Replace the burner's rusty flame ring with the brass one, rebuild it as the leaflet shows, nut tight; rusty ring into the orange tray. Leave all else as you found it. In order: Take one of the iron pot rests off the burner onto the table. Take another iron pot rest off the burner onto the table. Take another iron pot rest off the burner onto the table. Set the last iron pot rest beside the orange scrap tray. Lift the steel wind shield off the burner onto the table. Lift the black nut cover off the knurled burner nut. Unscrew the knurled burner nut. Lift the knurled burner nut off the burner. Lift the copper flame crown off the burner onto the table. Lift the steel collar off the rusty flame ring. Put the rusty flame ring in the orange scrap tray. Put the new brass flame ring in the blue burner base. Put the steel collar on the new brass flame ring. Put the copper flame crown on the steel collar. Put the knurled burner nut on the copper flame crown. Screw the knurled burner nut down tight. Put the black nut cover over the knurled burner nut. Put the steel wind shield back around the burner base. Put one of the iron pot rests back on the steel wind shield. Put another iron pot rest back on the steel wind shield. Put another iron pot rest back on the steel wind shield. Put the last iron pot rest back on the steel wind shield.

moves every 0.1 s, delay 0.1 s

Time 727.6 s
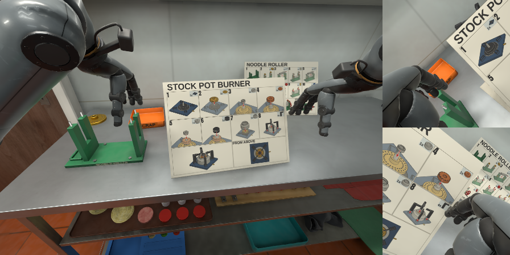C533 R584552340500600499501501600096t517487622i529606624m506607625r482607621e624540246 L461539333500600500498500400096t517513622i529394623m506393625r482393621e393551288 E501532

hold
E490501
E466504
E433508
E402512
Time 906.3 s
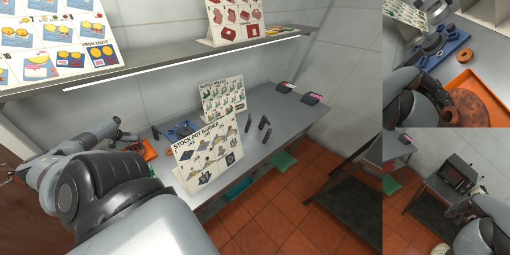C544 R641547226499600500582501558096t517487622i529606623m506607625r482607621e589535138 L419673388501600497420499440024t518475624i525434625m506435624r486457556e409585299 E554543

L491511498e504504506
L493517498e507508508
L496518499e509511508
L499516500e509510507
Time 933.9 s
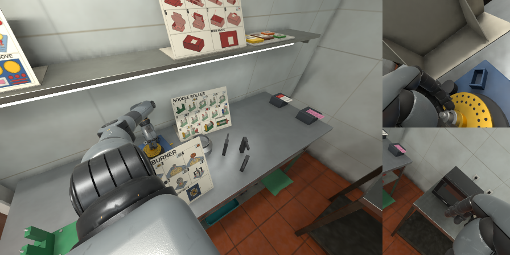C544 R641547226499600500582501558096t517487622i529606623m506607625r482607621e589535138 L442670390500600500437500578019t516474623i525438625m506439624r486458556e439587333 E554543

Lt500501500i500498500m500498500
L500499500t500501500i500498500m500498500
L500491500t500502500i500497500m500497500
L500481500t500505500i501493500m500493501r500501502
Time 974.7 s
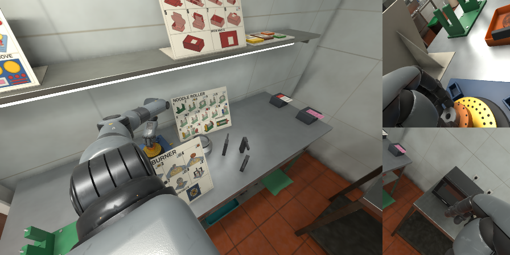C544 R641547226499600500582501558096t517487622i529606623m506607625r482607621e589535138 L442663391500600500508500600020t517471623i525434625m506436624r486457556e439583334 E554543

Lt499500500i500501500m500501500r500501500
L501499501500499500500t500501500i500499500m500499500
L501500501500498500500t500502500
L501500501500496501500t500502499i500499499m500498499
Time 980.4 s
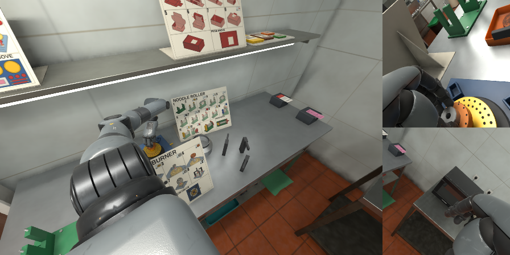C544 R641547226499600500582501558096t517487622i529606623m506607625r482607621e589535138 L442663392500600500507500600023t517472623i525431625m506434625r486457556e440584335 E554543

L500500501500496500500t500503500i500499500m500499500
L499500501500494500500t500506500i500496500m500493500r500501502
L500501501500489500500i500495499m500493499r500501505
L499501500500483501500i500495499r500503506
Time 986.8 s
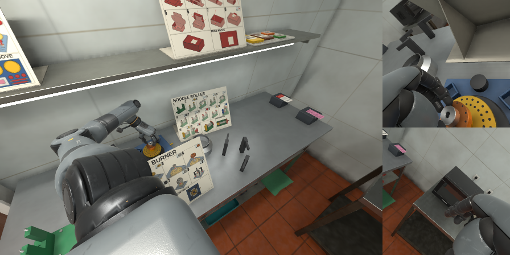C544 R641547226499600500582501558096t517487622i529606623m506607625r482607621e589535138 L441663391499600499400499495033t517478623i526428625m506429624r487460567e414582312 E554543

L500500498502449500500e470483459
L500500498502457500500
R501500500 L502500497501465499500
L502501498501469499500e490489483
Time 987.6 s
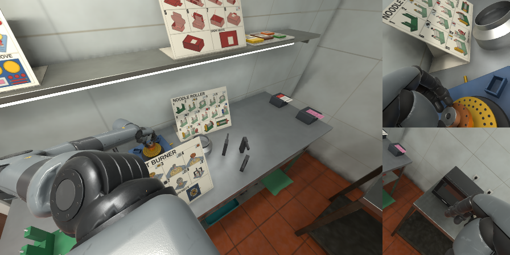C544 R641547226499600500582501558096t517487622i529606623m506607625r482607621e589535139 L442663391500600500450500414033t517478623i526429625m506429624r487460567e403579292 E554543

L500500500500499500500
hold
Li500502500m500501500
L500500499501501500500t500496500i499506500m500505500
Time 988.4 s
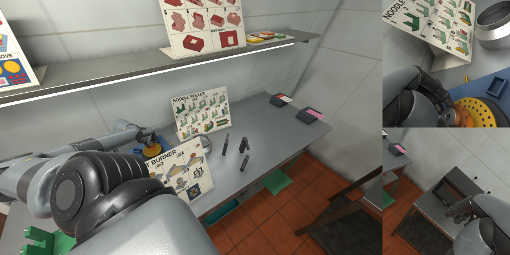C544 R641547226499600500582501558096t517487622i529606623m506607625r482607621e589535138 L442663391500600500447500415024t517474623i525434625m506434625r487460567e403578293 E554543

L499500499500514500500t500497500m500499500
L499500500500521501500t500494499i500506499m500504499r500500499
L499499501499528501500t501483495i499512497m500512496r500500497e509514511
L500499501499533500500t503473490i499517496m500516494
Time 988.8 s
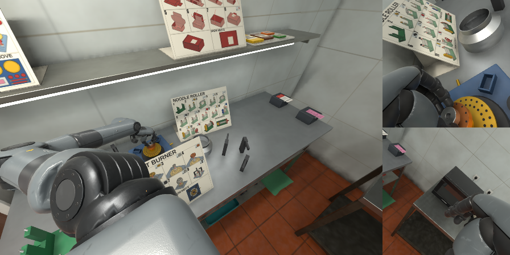C544 R641547226499600500582501558096t517487622i529606623m506607625r482607621e589535139 L441663391499600500420499441020t517471623i525434624m506435624r487460565e404577298 E554543

L500500500499539499500t503470487i499517494m500515493r500500497
L500500500499546500500t503469487i499518494m500516493r500500497
L500499501499551500500r500500497
L500499501499552500500t503470488r500500497
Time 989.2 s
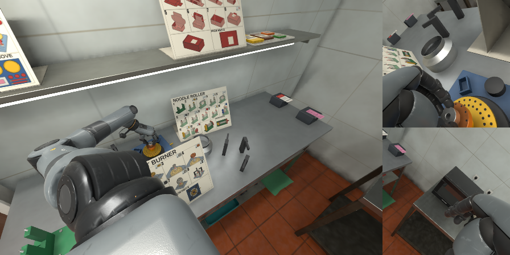C544 R641546226499600500582501558096t517487622i529606623m506607625r482607621e589535138 L442663391500600500400500498019t517470623i525435624m506436624r487460562e415583312 E554543

L501500501499552500500r500500497
L501499501499552501500e541496544
L501499501500552501500r500499498
L501499500500552501500
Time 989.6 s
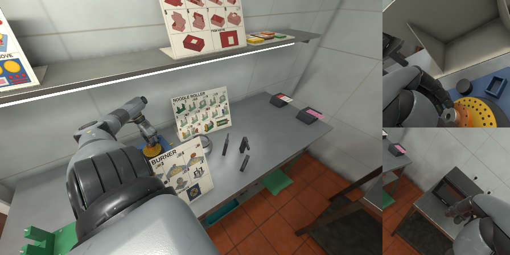C544 R641546226499600500582501558096t517487622i529606623m506607625r482607621e589535138 L442663391501600500428500570019t517471623i525435624m506436624r487460559e431583329 E554543

L501499500499552501500
L501499500499552501500r500499498
L502499500500543501500
L502499500500529501500
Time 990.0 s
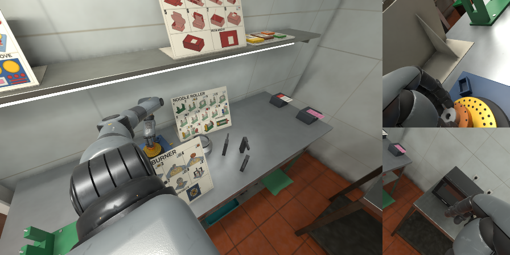C544 R641546226499600500582501558096t517487622i529606623m506607625r482607621e589535138 L442663391501600500494500600019t517471623i525435624m506436624r487458557e439583334 E554543

L501499500500516501500
L501499500500507501500
hold
Lt503473489i499515495m500514494r500499500
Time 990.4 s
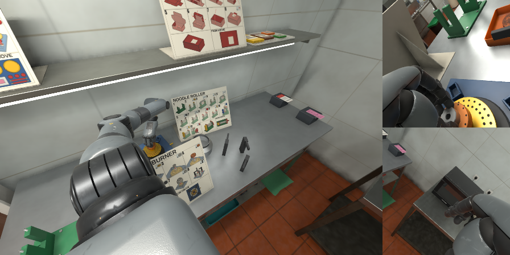C544 R641546226499600500582501558096t517487622i529606623m506607625r482607621e589535138 L442663391500600499509501600019t517471623i525435624m506436624r487458556e440583335 E554543

Lt502479493i499513497m500511496
Lt501489497i500506498m500505498
L501499501t499500500i500501500m500501500r500501500
L501500502501499500500t500501500i500499500m500499500r500501500
L501500501501497500500t500502500i500499500m500499500
L501500501500496500500i500499499m500499499
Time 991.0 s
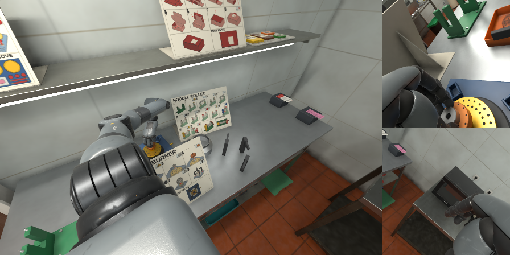C544 R641546226499600500582501558096t517487622i529606623m506607625r482607621e589535139 L442663392500600500507500600024t517472623i525432625m506433625r487458556e440583335 E554543

L501500501500495500500t500503500i500498499m500498499
L501500501500491500500t500505500i500495499m500495499r500501504
L500500500500486500500r500502506
L499500500500475500500i500496500m500497500r500501508
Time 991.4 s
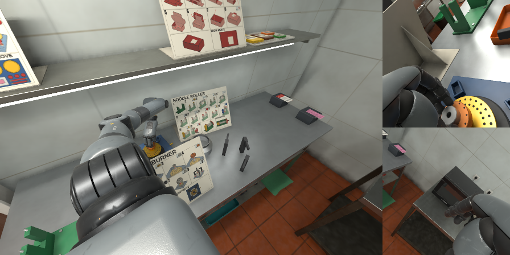C544 R641546226499600500582501558096t517487622i529606623m506607625r482607621e589535138 L442663392500600500496500600030t517476623i526428624m506430624r487459558e441584335 E554543

L498500499501460500500i500500501
L497500499501451500500r500500504e480497490
L496500499500449500500i500502500
R498499500 L497500499500449500500m500501500r500500502
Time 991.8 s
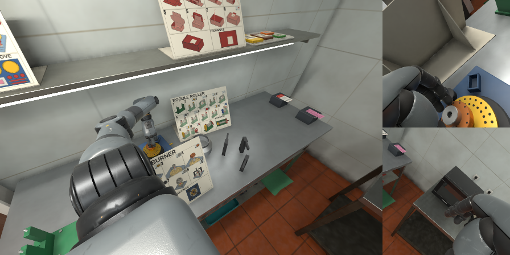C544 R641547226499600500582501558096t517487622i529606623m506607625r482607621e589535138 L441663392500600500439500579034t517478623i526427625m506428624r487460565e433583331 E554543

R499500500 L498500498501449500500
L498499498501448500500e454494457
R501500498 L500499497501448499500
L501499497501449499500
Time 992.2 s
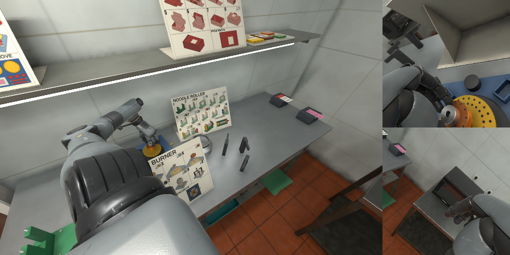C544 R641546226499600500582501558096t517487622i529606623m506607625r482607621e589535138 L441663391499600499400499502033t517478623i526428625m506429624r487460567e415582314 E554543

L500499497502449500500
L500499498502454500500e475481466
L501499498501462500500
L502501498501468500500e489483486
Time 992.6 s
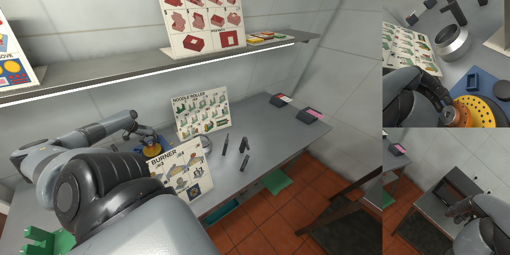C544 R641546226499600500582501558096t517487622i529606623m506607625r482607621e589535139 L441663391499600499422499438033t517478623i526428625m506429624r487460567e405574301 E554543

L502501499501471500500e493498482
L503500500502477499500e498515479
R500500500 L503500500502484499500
L502500499501492500500
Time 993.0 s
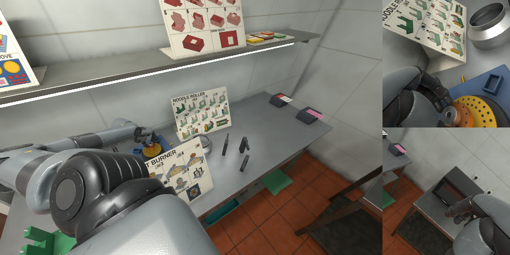C544 R641547226499600500582501558096t517487622i529606623m506607625r482607621e589535138 L441663391501600500448500414033t517478623i526428625m506429624r487460567e403578293 E554543

hold
L500501500
L500501501500500500500
hold
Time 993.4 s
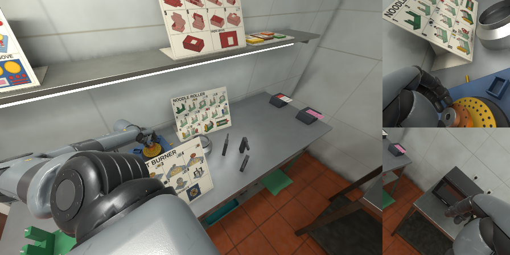C544 R641547226499600500582501558096t517487622i529606623m506607625r482607621e589535138 L442663390500600500450500413033t517478623i526428625m506429624r487460567e403579292 E554543

hold
L500499500500501500500t500497500i500504500m500504500
L500499501500502500500t500496500i500505500
L500500501500504500500m500504500
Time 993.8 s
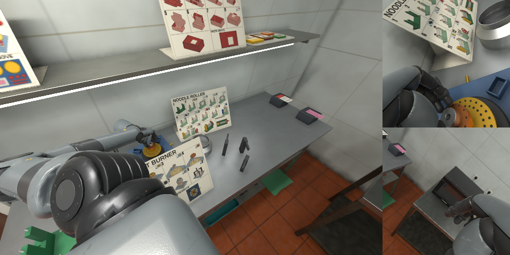C544 R641547226499600500582501558096t517487622i529606623m506607625r482607621e589535138 L442663391500600500448500414027t517475623i525432625m506432624r487460567e403578293 E554543

L500500500500505500500t500497500i500505500m500504500
L500500500500510500500t500500501i500505500m500504500
L500500500500516501500t500502500m500504500
L499501500499523501500i500499500m500505500e505503513
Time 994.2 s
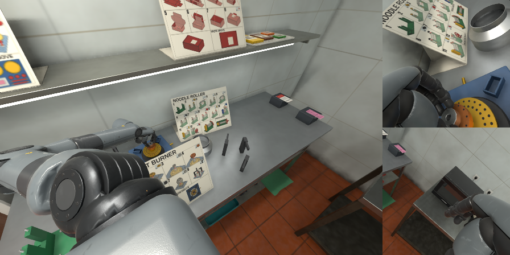C544 R641547226499600500582501558096t517487622i529606623m506607625r482607621e589535138 L442663391500600501436500423024t517475624i525434625m506436624r487460567e403574297 E554543

L499500500499530500500t500491498i500505499m500503499e510521508
L499500499499534499500t502474492i499514495m500510495r500500497
L500500499499541500500t505460483i498522492m500517491
L500500500499548500500t506458480i498524490m500520489r500500497
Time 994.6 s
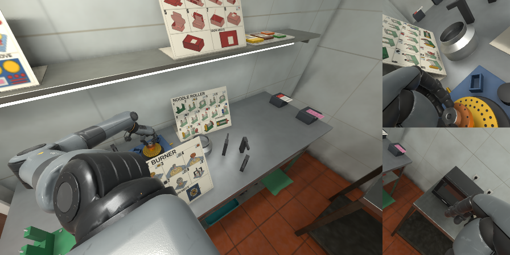C544 R641546226499600500582501558096t517487622i529606623m506607625r482607621e589535138 L442663391500600500406500465019t516472623i525435625m506437624r487460565e409582304 E554543

L501499500499551500500i498524490m500521489r500500497
L501499500499553500500r500500497
L501500500499553501500r500500497e540498546
L500499500500552501500r500500497
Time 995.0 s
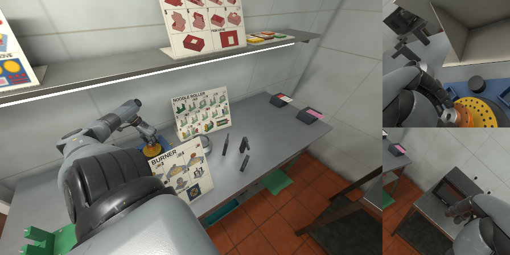C544 R641546226499600500582501558096t517487622i529606623m506607625r482607621e589535138 L442663391501600500410501543019t515471623i525436624m506437624r487460561e424584323 E554543

L500499500500551501500
L501499500500552501500r500499497
L501499501500552502500
L501499501500551502500
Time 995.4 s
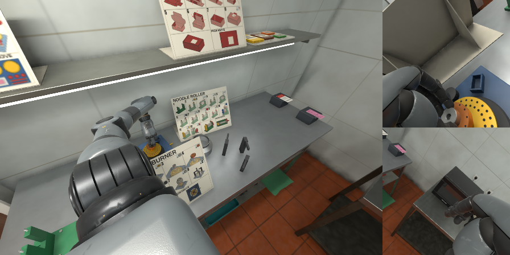C544 R641547226499600500582501558096t517487622i529606623m506607625r482607621e589535138 L442663391501600500466500594019t516471623i525435624m506437624r487459558e439584334 E554543

L501499500500539501500t508459480r500499499
L501499500500525501500
L501499500500513501500
hold
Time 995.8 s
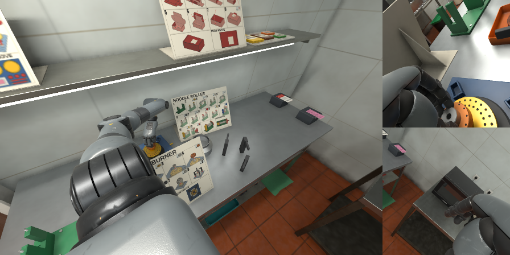C544 R641546226499600500582501558096t517487622i529606623m506607625r482607621e589535138 L442663391501600499507501600018t517471623i525435624m506437624r487458557e440584334 E554543

L500499500501501501500
hold
Lt506461481i498523491m500520490r500499499
Lt505467486i498519493m500516492
Lt505471488i499518494m500515493
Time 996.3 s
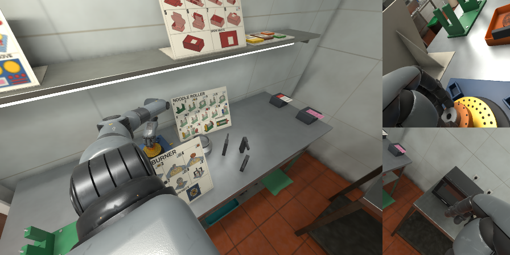C544 R641547226499600500582501558096t517487622i529606623m506607625r482607621e589535138 L442663391500600500508500600019t517471623i525435625m506437624r486457556e439584334 E554543

L500498501
hold
Lt505469487i498520493m500516492
Lt505465485i498522492m500518491
Lt506461481i498524490m500520489
Lt506460480i498525490m500521489
L500498501t503476492i499514496m500512495
L501498502t500498500i500501500m500501500
L501498503500499500500t500501500i500499500m500499500
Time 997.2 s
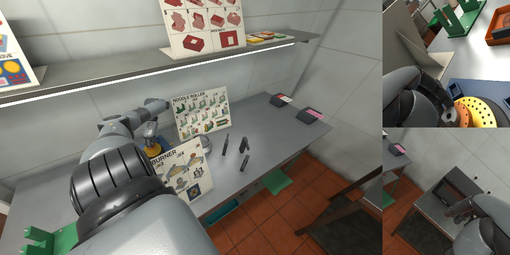C544 R641547226499600500582501558096t517487622i529606623m506607625r482607621e589535138 L442663391500600500508500600020t517471623i525433625m506436625r486457556e440584335 E554543

L500499502500498500500t500502500i500499500m500499500
L500499502500497500500t500502499i500499499m500499499
L500499501501495500500t500503500i500499499m500499499
L500500500501492500500t500506500i500496499m500495499r500501503
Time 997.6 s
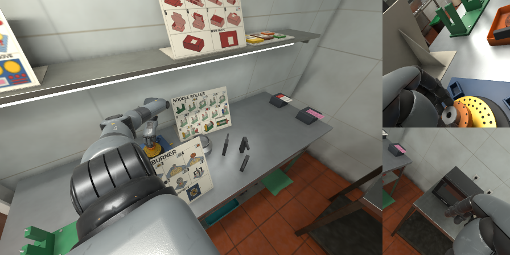C544 R641547226499600500582501558096t517487622i529606623m506607625r482607621e589535138 L442663392500600500503500600026t517473623i526429625m506432625r486457556e440584335 E554543

L500500500500487500500t500505501m500495499r500501505
L499500500500477500500m500495499r500501505
L499500500500463500500i500501500m500498500r500501505e496497499
L498500499500453500500m500500501r500501505
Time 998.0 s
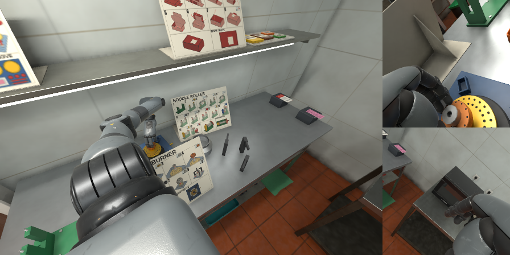C544 R641547226499600500582501558096t517487622i529606623m506607625r482607621e589535138 L442663392500600500468500595035t517478624i526427625m506427624r487458562e440584335 E554543

L498500499500449500500r500501505
L497500498501448500500m500501500
L498499498501449500500
L498499498501449499500e457495460
